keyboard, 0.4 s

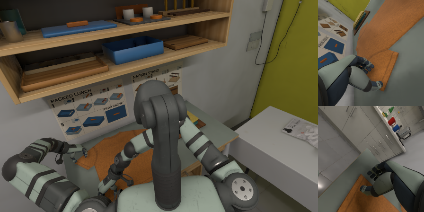R -269 766 429, 0 100 0, -89 0 -46, 34, tips 13 16 104, 18 62 105, 3 62 105, -10 63 102. L -494 769 659, -4 100 4, -74 0 -67, 42, tips 13 -12 104, 18 -66 105, 4 -67 105, -10 -67 102. Base. Camera 800, -3 55 83, 100 6 0

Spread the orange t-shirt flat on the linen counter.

R> d9 f11 w4 x1 L> d1 f12 w5
